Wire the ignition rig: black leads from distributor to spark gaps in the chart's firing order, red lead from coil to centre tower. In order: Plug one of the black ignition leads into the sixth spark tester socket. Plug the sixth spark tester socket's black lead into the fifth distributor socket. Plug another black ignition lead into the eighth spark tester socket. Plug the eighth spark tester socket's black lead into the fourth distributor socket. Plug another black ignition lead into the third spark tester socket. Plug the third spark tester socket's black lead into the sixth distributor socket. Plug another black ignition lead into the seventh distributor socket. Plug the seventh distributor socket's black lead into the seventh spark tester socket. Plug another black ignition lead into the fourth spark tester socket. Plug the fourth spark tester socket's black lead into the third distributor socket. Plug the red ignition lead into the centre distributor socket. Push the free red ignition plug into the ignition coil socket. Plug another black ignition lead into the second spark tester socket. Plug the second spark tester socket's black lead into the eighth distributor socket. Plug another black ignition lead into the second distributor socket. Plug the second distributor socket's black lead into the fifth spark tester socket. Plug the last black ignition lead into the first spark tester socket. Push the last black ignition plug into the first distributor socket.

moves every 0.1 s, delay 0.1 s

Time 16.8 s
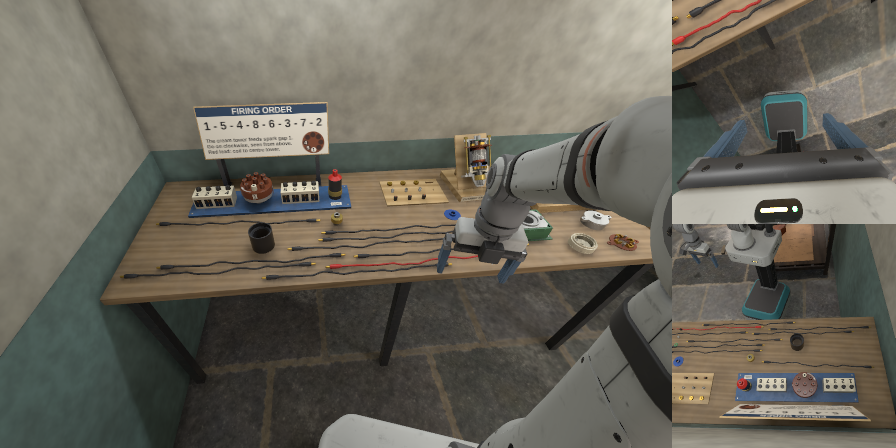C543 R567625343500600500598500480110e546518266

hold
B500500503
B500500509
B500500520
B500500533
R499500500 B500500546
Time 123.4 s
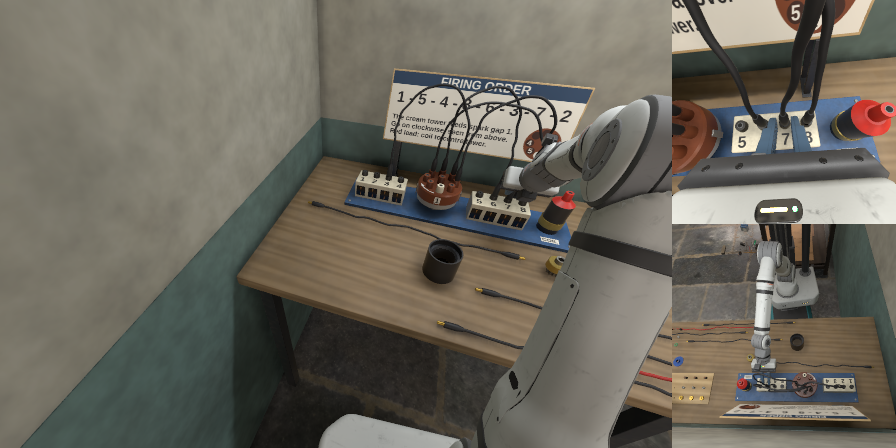C543 R619623412521576562595501468019e569535304

R494497477494509513500
R494500477493511514500
R494502478493511513500
R494504478493511513500
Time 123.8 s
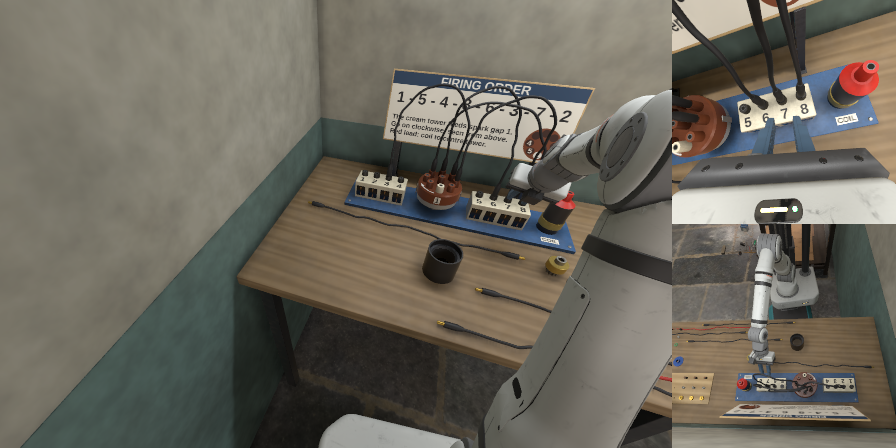C543 R616621401513585552587516452025e567531298

R495506478493510514500
R495506478493510514500
R495507479493511514500
R494507479493511514500
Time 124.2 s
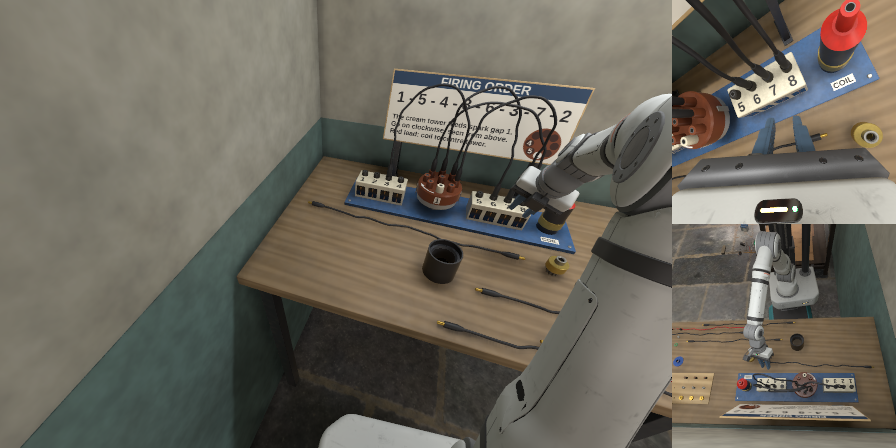C543 R613624391502591541573527437025e569530296

R494507479493510513500
R494507479493510513500
R494508479493510514500
R494508479493510514500
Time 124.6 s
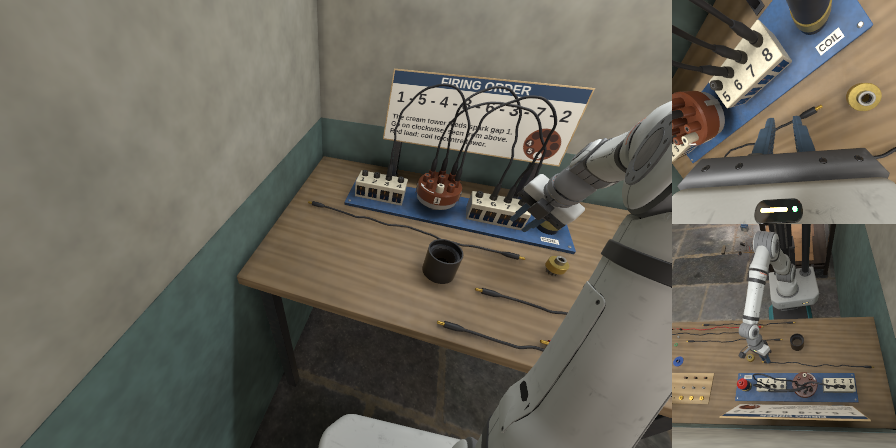C543 R611627383491594533558532425025e570530295

R495508479493511514500
R494508479493511513500
R494508480493510513500
R494507480493510514500
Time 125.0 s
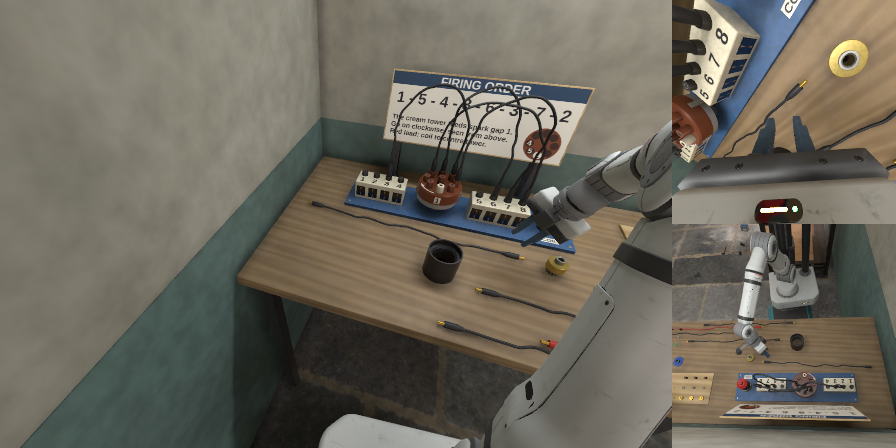C543 R609630374476594526538533414025e573531294

R495507480493511514500
R495507480493510513500
R494507480493510513500
R494507480493510514500
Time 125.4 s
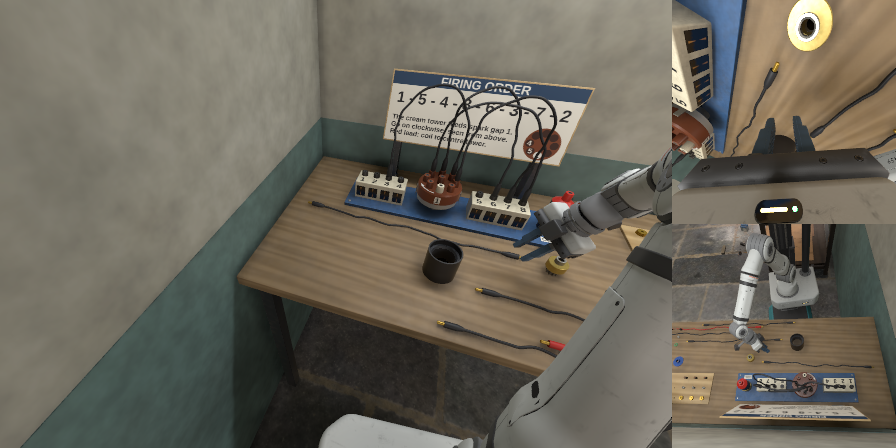C543 R606633365461590521518530406025e577532293

R494506481494511514500
R494506481494511514500
R495506481493510513500
R495506482493510513500
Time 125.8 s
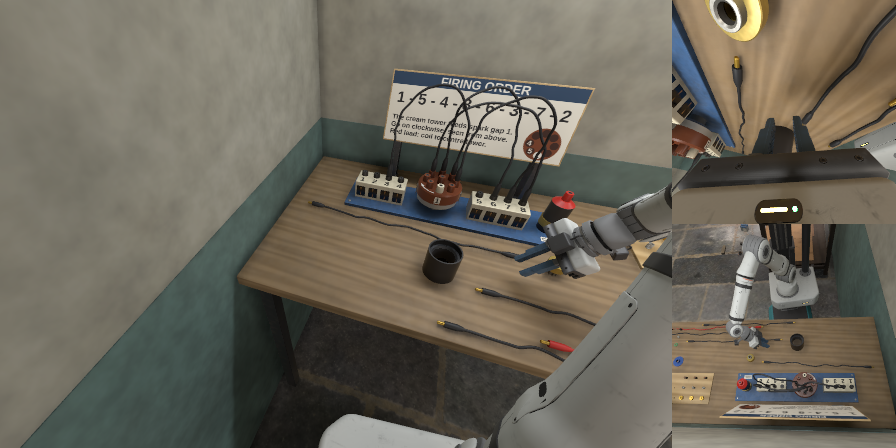C543 R604637356445581520494520402025e582534292

R495506483493510514500
R495505484493510514500
R496504486493510513500
R496503487493511513500
